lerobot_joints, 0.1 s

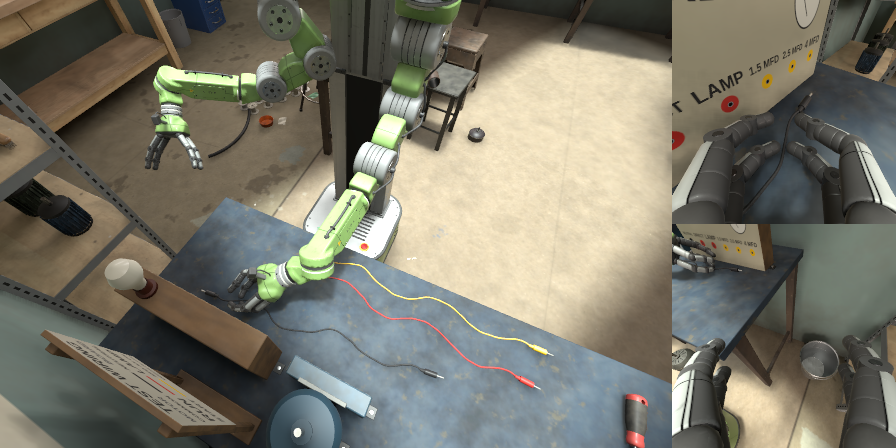R joints 55 -36 92 47 87 -111 53, 469 -415 900, 71 34 -62, 42 -91 0, 126, tips 18 -74 147, 18 74 147, -18 74 147, -18 -74 147. L joints -3 16 39 34 72 -63 38, 723 -8 827, 54 -69 -48, -79 -61 0, 22, tips 18 19 146, 18 -19 147, -18 -11 146, -18 11 146. Torso joints 635. Base. Camera 844 367 1594, -48 -27 -84, -44 89 -3
{"right_j1.pos": 55.2, "right_j2.pos": -35.6, "right_j3.pos": 91.7, "right_j4.pos": 47.4, "right_j5.pos": 86.8, "right_j6.pos": -110.8, "right_j7.pos": 52.6, "right_grip.pos": 100, "right_thumb_x.pos": 18.4, "right_thumb_y.pos": -73.9, "right_thumb_z.pos": 146.6, "right_index_x.pos": 18.4, "right_index_y.pos": 73.7, "right_index_z.pos": 146.7, "right_middle_x.pos": -18.4, "right_middle_y.pos": 73.7, "right_middle_z.pos": 146.7, "right_ring_x.pos": -18.4, "right_ring_y.pos": -73.7, "right_ring_z.pos": 146.7, "left_j1.pos": -3.5, "left_j2.pos": 15.7, "left_j3.pos": 38.9, "left_j4.pos": 34.0, "left_j5.pos": 71.8, "left_j6.pos": -62.9, "left_j7.pos": 38.4, "left_grip.pos": 17, "left_thumb_x.pos": 18.4, "left_thumb_y.pos": 19.0, "left_thumb_z.pos": 146.5, "left_index_x.pos": 18.4, "left_index_y.pos": -19.0, "left_index_z.pos": 146.8, "left_middle_x.pos": -18.4, "left_middle_y.pos": -11.3, "left_middle_z.pos": 145.9, "left_ring_x.pos": -18.4, "left_ring_y.pos": 11.2, "left_ring_z.pos": 145.9, "t1.pos": 635.0, "forward.pos": 0.0, "left.pos": 0.0, "turn_left.pos": 0.0}

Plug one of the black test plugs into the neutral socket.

{"right_j1.pos": 55.2, "right_j2.pos": -35.7, "right_j3.pos": 91.8, "right_j4.pos": 47.4, "right_j5.pos": 86.8, "right_j6.pos": -110.8, "right_j7.pos": 52.6, "right_grip.pos": 100, "right_thumb_x.pos": 18.4, "right_thumb_y.pos": -73.8, "right_thumb_z.pos": 146.7, "right_index_x.pos": 18.4, "right_index_y.pos": 73.6, "right_index_z.pos": 146.7, "right_middle_x.pos": -18.4, "right_middle_y.pos": 73.6, "right_middle_z.pos": 146.7, "right_ring_x.pos": -18.4, "right_ring_y.pos": -73.6, "right_ring_z.pos": 146.7, "left_j1.pos": -3.5, "left_j2.pos": 15.8, "left_j3.pos": 38.8, "left_j4.pos": 33.9, "left_j5.pos": 71.8, "left_j6.pos": -62.8, "left_j7.pos": 38.3, "left_grip.pos": 18, "left_thumb_x.pos": 18.4, "left_thumb_y.pos": 19.1, "left_thumb_z.pos": 146.5, "left_index_x.pos": 18.4, "left_index_y.pos": -19.4, "left_index_z.pos": 146.9, "left_middle_x.pos": -18.4, "left_middle_y.pos": -4.3, "left_middle_z.pos": 141.9, "left_ring_x.pos": -18.4, "left_ring_y.pos": 4.1, "left_ring_z.pos": 141.9, "t1.pos": 634.8, "forward.pos": 0.2, "left.pos": -0.1, "turn_left.pos": 0.0}
